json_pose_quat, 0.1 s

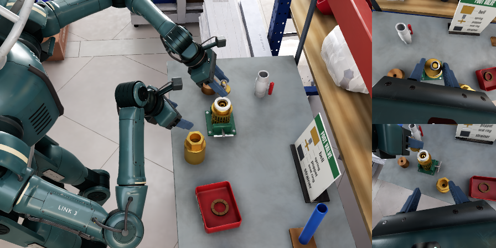R 467 7 187, 55 31 -78, 49 -87 0, 70. L 600 130 162, 62 -12 -77, -19 -98 0, 43. Camera 432 -702 1071, 4 61 -79, 100 -6 1
{"right": {"position": [0.467, 0.007, 0.187], "rotation": [0.084, -0.912, -0.239, -0.323], "gripper": 0.070}, "left": {"position": [0.600, 0.130, 0.162], "rotation": [0.031, 0.937, -0.092, 0.335], "gripper": 0.043}}

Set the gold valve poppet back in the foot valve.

{"right": {"position": [0.438, -0.017, 0.196], "rotation": [0.080, -0.915, -0.236, -0.319]}, "left": {"position": [0.602, 0.119, 0.159], "rotation": [0.033, 0.937, -0.093, 0.334], "gripper": 0.037}}
